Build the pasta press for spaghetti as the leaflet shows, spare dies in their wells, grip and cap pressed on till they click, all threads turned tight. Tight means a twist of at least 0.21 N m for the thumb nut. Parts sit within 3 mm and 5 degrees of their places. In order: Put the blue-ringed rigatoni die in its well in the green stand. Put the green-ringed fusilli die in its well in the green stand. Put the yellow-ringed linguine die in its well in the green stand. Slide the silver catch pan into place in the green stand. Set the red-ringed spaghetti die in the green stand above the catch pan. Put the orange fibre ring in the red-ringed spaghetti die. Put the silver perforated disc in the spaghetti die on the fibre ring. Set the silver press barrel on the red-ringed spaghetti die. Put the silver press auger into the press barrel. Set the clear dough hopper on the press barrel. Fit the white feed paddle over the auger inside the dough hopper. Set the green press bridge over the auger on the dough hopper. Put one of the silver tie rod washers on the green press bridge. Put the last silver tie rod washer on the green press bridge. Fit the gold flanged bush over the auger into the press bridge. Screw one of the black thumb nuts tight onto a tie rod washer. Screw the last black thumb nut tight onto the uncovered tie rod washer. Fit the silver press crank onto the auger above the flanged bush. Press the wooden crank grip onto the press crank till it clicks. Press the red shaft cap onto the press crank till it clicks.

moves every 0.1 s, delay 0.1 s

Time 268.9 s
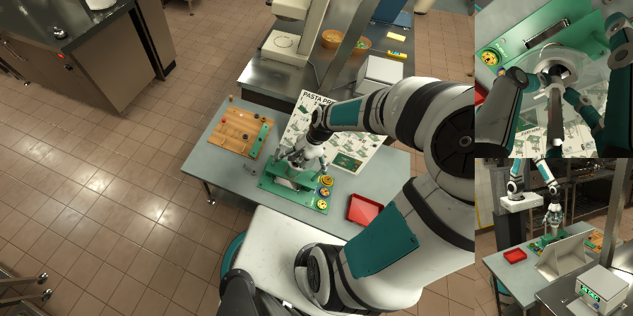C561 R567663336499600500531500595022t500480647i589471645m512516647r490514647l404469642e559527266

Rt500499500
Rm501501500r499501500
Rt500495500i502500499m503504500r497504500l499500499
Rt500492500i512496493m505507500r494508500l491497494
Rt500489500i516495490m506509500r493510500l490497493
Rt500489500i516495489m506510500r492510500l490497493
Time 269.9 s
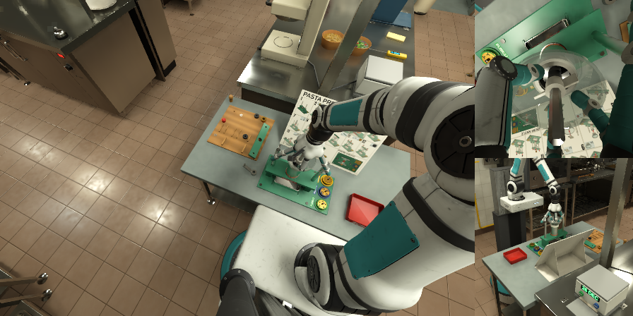C561 R567663336499600500531500595048t500467646i610464631m519526645r482525645l392465634e560527266

Rt500491501m506508501r492510502
R501501500t500490502m506509502r491511503l495498495
Rt500490502m507509502r491511502
Rt500490502m507510502r490512502
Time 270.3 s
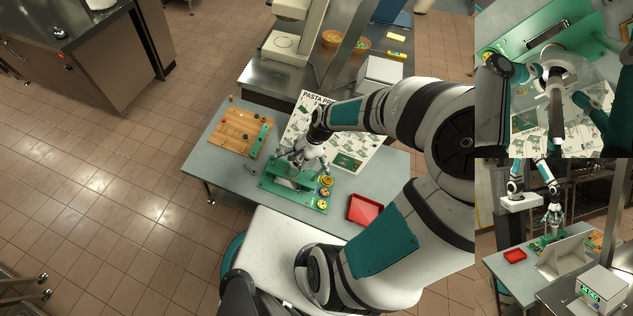C561 R567663336499600500531500595051t500465645i613463629m519527645r481527645l392465634e560527266

R501496500m508510502r490512502
R501485500t500489503m508511503r489513503
R501471501t500489503m508510503r490512503l498499498
R500459501500498500500t500498500m502502500r497504500l496499496
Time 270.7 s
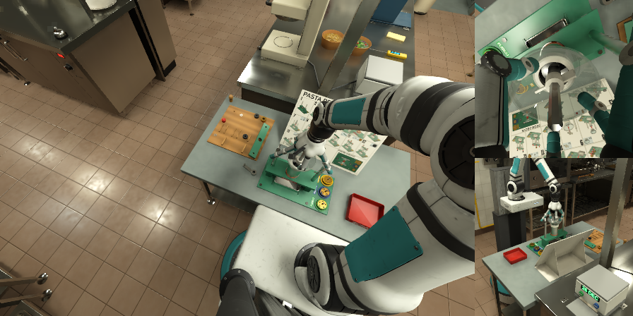C561 R567658336499600500531500595073t500456647i613463629m526536648r472537648l392465633e559526263

R496456506500494501500t500507498i499500501m496494498r506494498l496499497
R492462514501489502500t500512497i496501504m492490497r509489497l499500499
R488476521501485502500t500504499i500500499m497496499r503497499l496499496
R487490524501482502500t500501500i501500499m499498500r501498500l497499497
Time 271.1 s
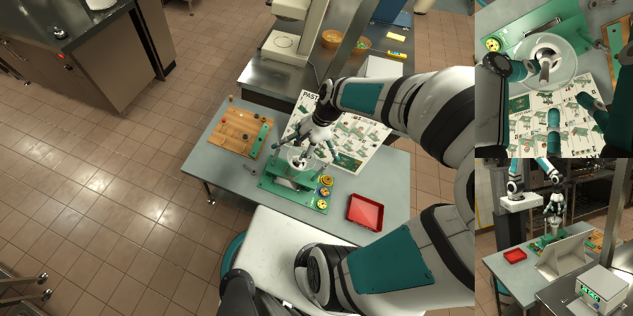C561 R564642341498600501519499598060t500463646i611464631m522531646r477532646l390464632e558524255

R486501525502481502500t500499501
R486507524502481502500t500504499i500500501m498497499r502497499l501500501
R486512524502481502500t500500501i501500500m500500501r501499500l499500499
R486515524503481503500t500501500i499500500m499499500r501499500l501500500
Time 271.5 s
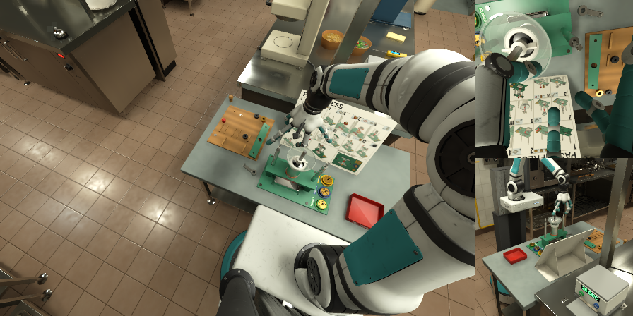C561 R558643352495600502491498600058t500464646i613464629m522529646r477531646l388464630e558526263

R486518524503482503500t500498501i500500499m501502501l499500499
R486520524503482502500
R486522524504481502500
R486524524504481502500t500499500i500500501
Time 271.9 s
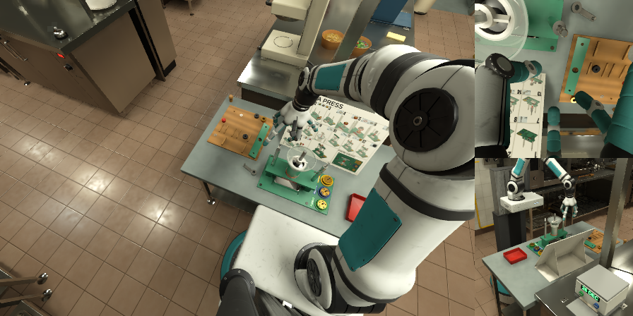C561 R551653364490599504461493592060t500463647i612464629m522531647r477531646l387464629e557532278

R487526524504482502500
R486528524504482501500i500500501
R486530524505481501500
R486531524505481502500
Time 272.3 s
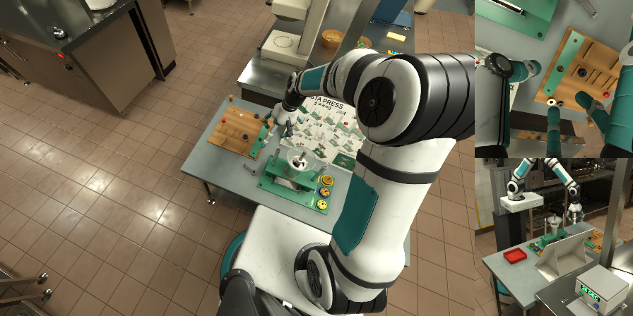C561 R545665376487599506437487577060t500462647i612464630m522531647r477531646l387464629e555540292

R486533524505482502500i501500499
R486536524505482501500
R486540523505482501500
R487544522505483501500i502499498
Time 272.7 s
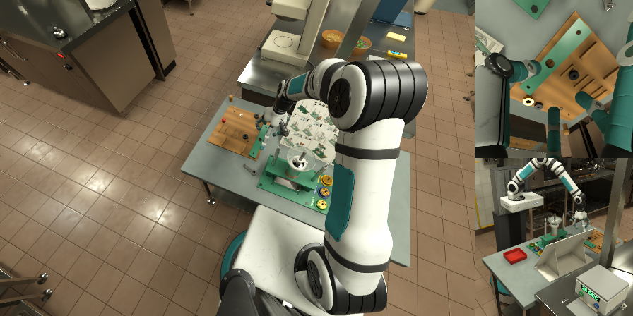C561 R539679385484598508421483558060t500462647i611464631m522531647r477531646l387464629e554548302

R490546518504486501500
R493545511503491501500
R497538505502496500500i501500499
R499528501501499500500
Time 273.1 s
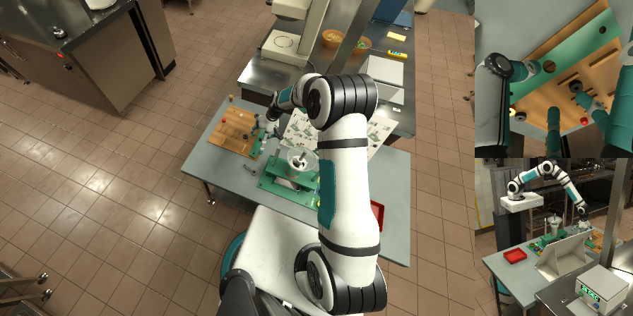C561 R535699392481598508412480542060t500462647i613463629m522531647r477531646l387464629e552563314

R500517499
R501507498
hold
Ri502499498
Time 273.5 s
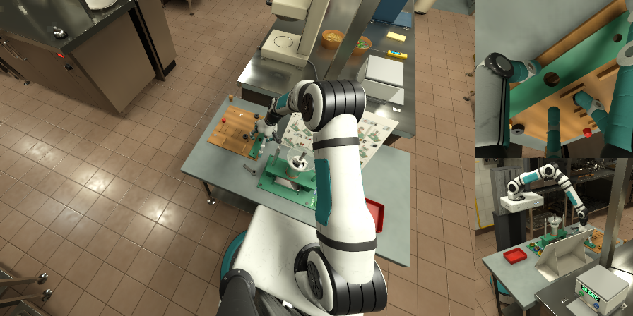C561 R535705392481598509412479542060t500462647i611464631m522531647r477531646l387464629e552569317

hold
R500502499501500501500
R501507499502500503500i500500499
R501511499502500504500
R499512500
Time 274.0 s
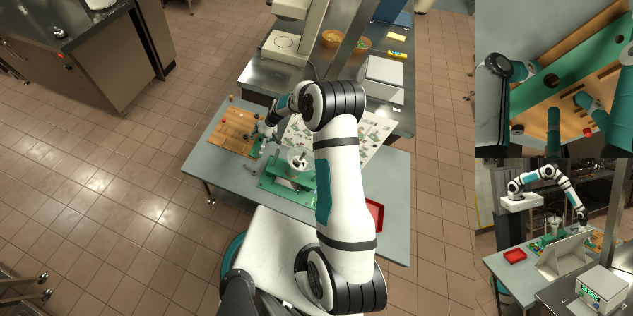C561 R535707393480597510412477542060t500462647i613463629m522531647r477531646l387464629e552570318

R499509500i503499497
Ri504499496
Ri504499496
Ri504499496
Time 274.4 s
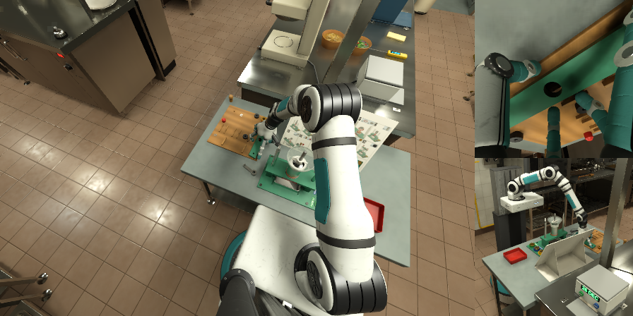C561 R535711393478597511412475541060t500462647i610465632m522531647r477531646l387464629e553573319

hold
R500499499t500503500i503499497m498497500r501498501
Rt500505500m497495500r502497501
Rt500505500r503497500
Rt500505500m497495500r503496500
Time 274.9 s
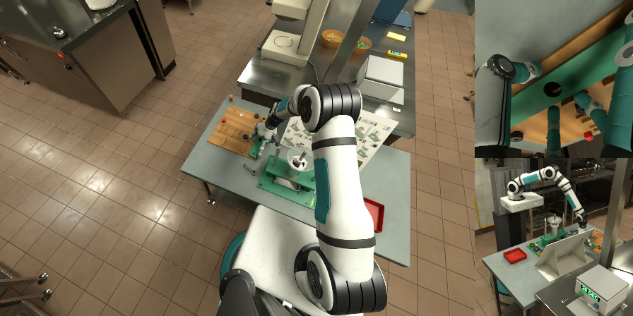C561 R535711393478597511412475541053t500465647i610465632m520527647r479529647l387464629e553573319

Rt500500499m496496500r503495500
Rt500500499m496496500r503496500
Rm496495500r503496500
Rm497495500r503496500
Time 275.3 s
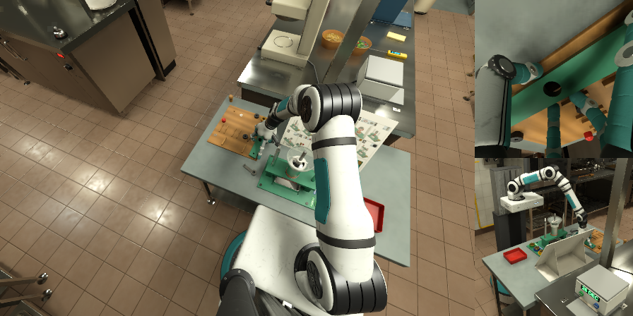C561 R535711393478597511412475541046t500465646i610465632m516523647r482524647l387464629e552573319

Rt500499501m497495500r503496500
Rt500499500m496494499r503495499
Rm499498499r503495500
Rr503496500
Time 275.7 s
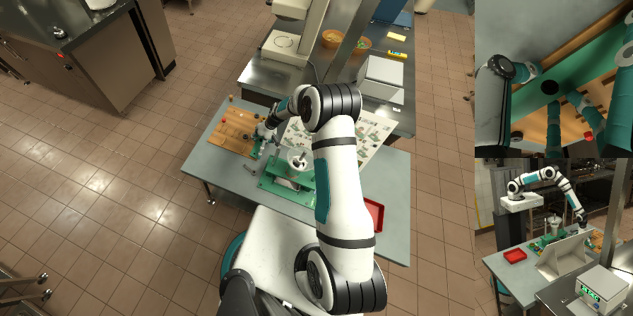C561 R535711393478597511412475541040t500464647i610465632m513519647r485520647l387464629e553573319

Rr503496500
Rt500503500m498497499r502498499
Rt500509497i500499500m495492496r504494496l504501504
Rt500515494i497501502m492488494r507490493l506502505
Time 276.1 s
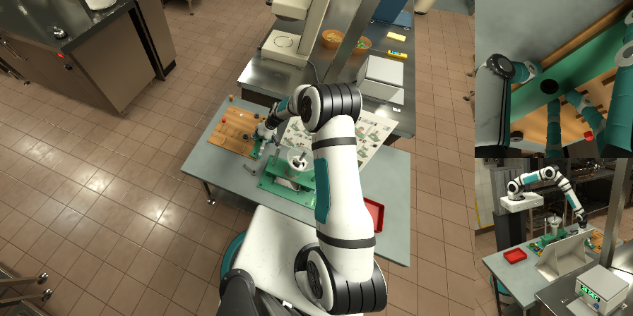C561 R535711393478597511412475541036t500465647i610464632m513518646r488518647l388464630e553573319

R501494499t500516493i494502505m492488493r507489492l506502505
R500484499t500517494i494502505r506489494l506502505
R501471498t500516493i494502505l506502505
R502460497499501500500t500517493i494502505r504490495l506502505
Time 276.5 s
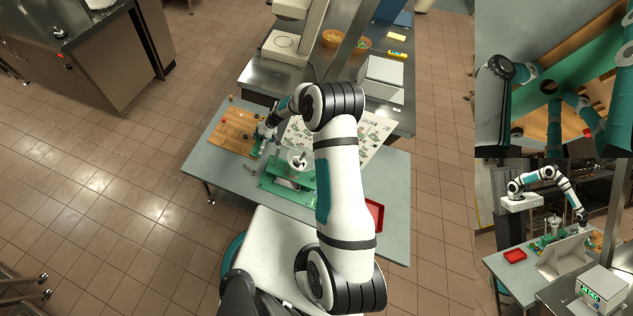C561 R535705392478597511412475541033t500466646i604466637m510517646r490516645l395466636e553569317

R504453494498504500500i496501503m495488494l506502504
R505449491497507500500l506502504
R508448487496509500500
R510449483495512499500m496487494r503489495l506502504
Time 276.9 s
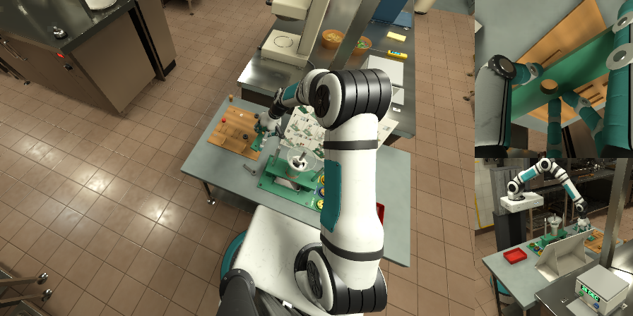C561 R537685389478597509417477550033t500466646i600467640m510517646r490516645l401468640e554555308

R512452480495515499500
R513456478494517499500
R513462477494517499500
R513466477494517499500
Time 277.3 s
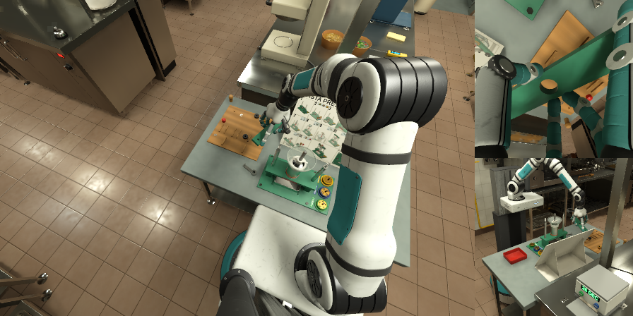C561 R541668382481598507429482568033t500466646i600467640m510517646r489516646l404469643e555545298

R513470477494517499500m498487494r503489495l501500500
R514472477494517499500
R514475477494517498500
R513477478494517498500m498486494l503501501
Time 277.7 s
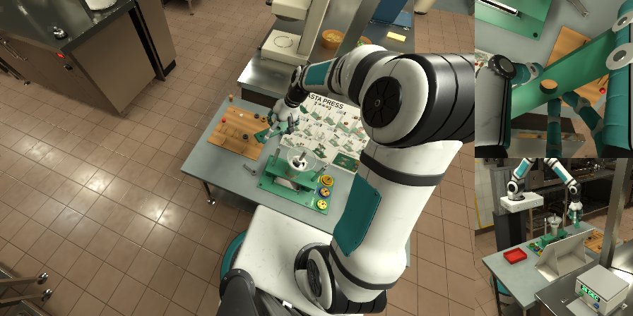C561 R547656372484599503448489585033t500466646i600467640m510516646r489516646l405469642e557537287

R513479477494517498500
R514480477495518498500r502489495l504501502
R514481477495518498500l505501502
R513483477495517498500
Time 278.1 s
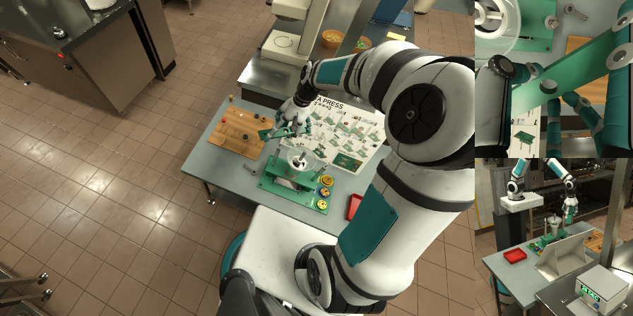C561 R553647361487599499476498597033t500466646i600467640m510516646r489516646l407470643e558530276

R513484478495517497500
R513485477495517497500m499485494r502489495l502501501
R513487477495517497500
R513488477496517497500
